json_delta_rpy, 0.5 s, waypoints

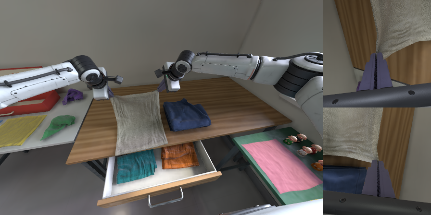R 675 -118 1034, 59 25 -77, 79 0 61, 2. L 678 153 1031, 61 3 -79, -79 1 -61, 2. Base. Head -12 42. Camera 152 -17 1370, 73 -15 -67, -21 -98 0

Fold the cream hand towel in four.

{"right": {"position": {"x": 15.4, "y": -0.9, "z": -15.3}, "rotation": {"roll": 0.1, "pitch": -0.2, "yaw": -0.2}, "grip": 0.00}, "left": {"position": {"x": 15.2, "y": -0.3, "z": -14.4}, "rotation": {"roll": 0.0, "pitch": -0.3, "yaw": -0.1}}, "head": {"pan": 0.1, "tilt": -0.1}}
